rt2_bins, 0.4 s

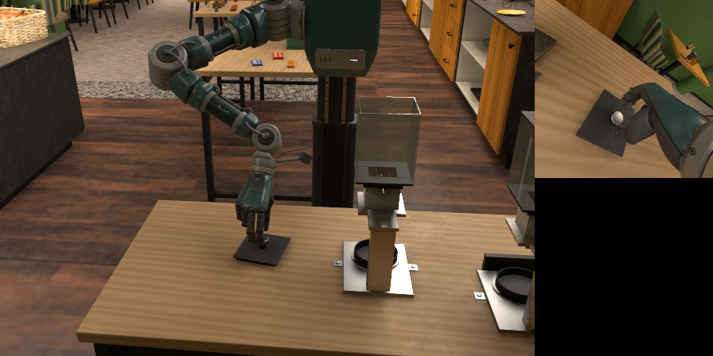R 493 -128 55, 0 1 -100, 99 -12 0, 44, tips 15 18 125, 24 76 125, 7 76 125, -10 40 66, -21 39 60. Base. Camera 1563 112 749, -88 -18 -45, -19 98 -2

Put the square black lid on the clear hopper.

0 127 128 113 128 128 128 138 128 128 128 128 128 128 128 128 128 128 128 128 128 128 128 128 128 128
